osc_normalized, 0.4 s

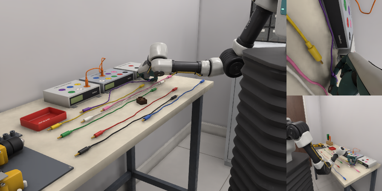R 413 -494 3, -40 -47 -79, 77 -64 0, 1, tips 17 34 106, 18 56 108, 7 45 65, -10 42 58, -21 41 53. Base. Camera 599 807 390, -11 -94 -33, -99 12 -1

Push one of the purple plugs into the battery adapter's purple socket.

[0.049, 0.001, 0.166, 0.140, -0.334, -0.162, 1.00, -0.008, -0.050, 0.031, -0.009, 0.047, 0.031, 0.000, 0.001, -0.012, 0.001, 0.006, -0.013, -0.004, 0.011, -0.011, 0.000, 0.000, 0.000]
